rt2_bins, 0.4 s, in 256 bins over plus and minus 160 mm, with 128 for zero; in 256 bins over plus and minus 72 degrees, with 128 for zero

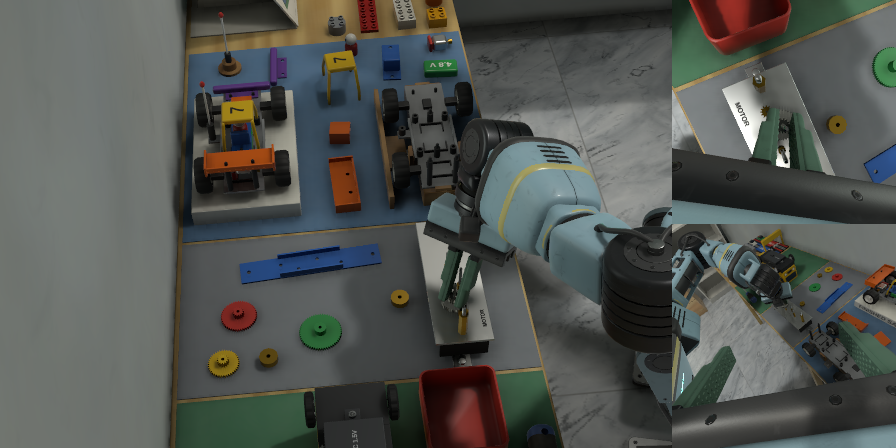R 409 -38 1157, 15 87 -48, 97 -22 -10, 110. L 451 386 839, 15 43 -89, 95 -32 1, 12. Base. Camera 373 1171 1887, 18 -63 -75, -97 -23 -5

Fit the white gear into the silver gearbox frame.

0 128 128 128 128 128 128 0 128 128 128 128 128 128 192 128 128 128
